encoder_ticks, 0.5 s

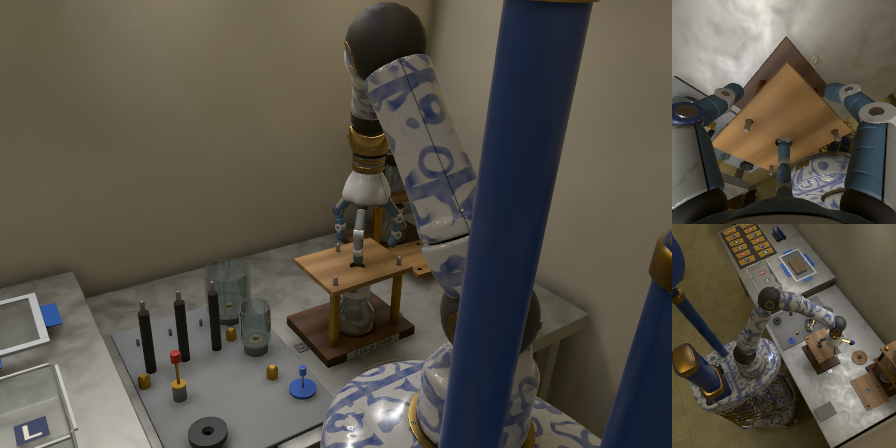R joints -13 31 -41 103 24 58 128, 481 -132 164, -4 3 -100, -97 -24 3, 100, tips 0 -58 146, 50 29 146, -51 29 147. Torso joints 519. Base. Camera -299 462 676, 75 -51 -43, -55 -84 3
1895,2400,1582,3223,2324,2704,3506,100,0,-58,146,50,29,146,-51,29,147,519,0,0,2048

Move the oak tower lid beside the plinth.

2049,2535,1691,2920,2299,2829,3180,67,0,-43,146,33,19,146,-34,20,147,519,0,0,2048
